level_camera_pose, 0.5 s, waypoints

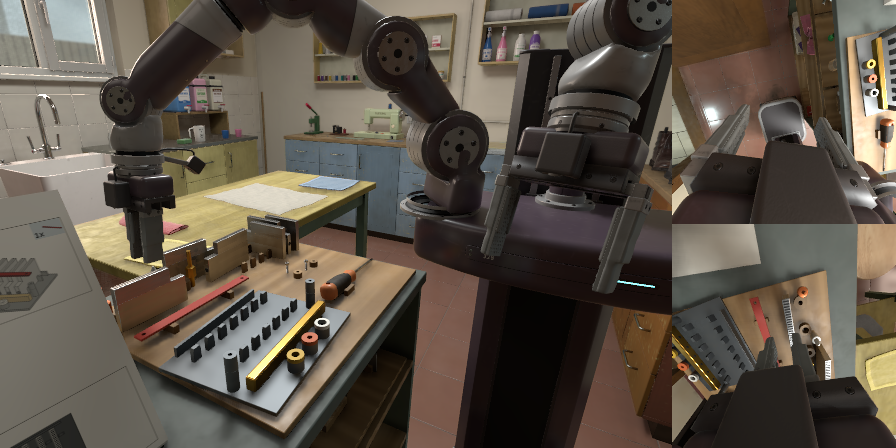R -296 234 538, -4 100 -8, -84 1 54, 24. L 204 152 333, -23 96 -19, -63 0 77, 94. Base. Camera 365, 0 33 94, 100 -1 0
R426559384496600492416501554024 L551538333477596481437500577094 B500500500

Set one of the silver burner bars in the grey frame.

R424563386495600492416500554024 L551538333477596481436500577094
